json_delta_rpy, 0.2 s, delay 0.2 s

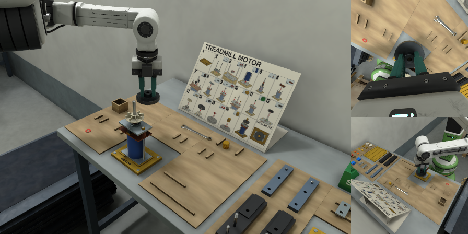R 722 50 193, 1 0 -100, 71 -70 0, 27. Base. Camera 112 -620 686, 63 56 -55, 68 -73 3

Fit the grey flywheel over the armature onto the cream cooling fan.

{"arm": {"position": {"x": -32.4, "y": -16.0, "z": 33.7}, "grip": 0.02}}
